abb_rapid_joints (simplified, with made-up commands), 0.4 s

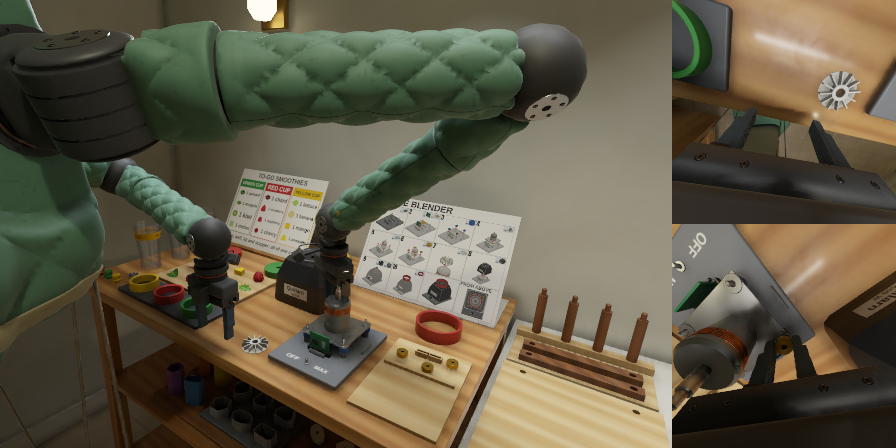R joints -66 109 28 127 -110 55 102, 509 -429 69, 0 0 -100, 69 73 0, 23. L joints 69 4 -108 120 -119 84 104, 356 -203 48, 0 -1 -100, -29 -96 1, 74. Torso joints 861. Base. Camera -314 -654 524, 93 25 -28, 27 -96 3
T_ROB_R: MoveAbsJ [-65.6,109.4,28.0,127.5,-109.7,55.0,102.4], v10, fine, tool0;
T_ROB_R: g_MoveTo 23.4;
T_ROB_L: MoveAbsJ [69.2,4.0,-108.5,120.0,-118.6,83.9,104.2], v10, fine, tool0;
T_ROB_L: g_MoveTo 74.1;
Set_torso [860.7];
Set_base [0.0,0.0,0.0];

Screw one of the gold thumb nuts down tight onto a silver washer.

T_ROB_R: MoveAbsJ [-62.7,111.9,23.8,127.5,-109.3,52.6,146.0], v50, fine, tool0;
T_ROB_R: g_MoveTo 33.5;
T_ROB_L: MoveAbsJ [69.3,4.1,-108.4,120.0,-118.5,83.9,104.2], v10, fine, tool0;
